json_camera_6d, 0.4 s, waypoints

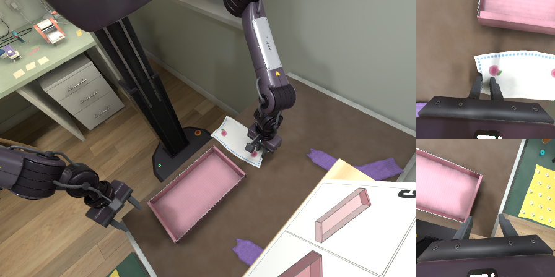R -234 239 591, 32 68 65, -42 72 -55, 59. L 207 46 752, 14 52 84, -68 -57 47, 19. Base. Camera 736, -14 -52 -84
{"right": {"position": [-0.234, 0.239, 0.591], "rotation": [0.849, 0.097, -0.519, -0.418, 0.723, -0.550], "gripper": 0.059}, "left": {"position": [0.207, 0.046, 0.752], "rotation": [-0.719, 0.638, -0.277, -0.680, -0.565, 0.466], "gripper": 0.019}, "base": [0.000, 0.000, 0.000]}

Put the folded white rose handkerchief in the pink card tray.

{"right": {"position": [-0.214, 0.185, 0.616], "rotation": [0.877, -0.119, -0.465, -0.288, 0.646, -0.707], "gripper": 0.054}, "left": {"position": [0.204, 0.026, 0.732], "rotation": [-0.727, 0.624, -0.284, -0.658, -0.518, 0.546], "gripper": 0.029}, "base": [0.000, 0.000, 0.000]}
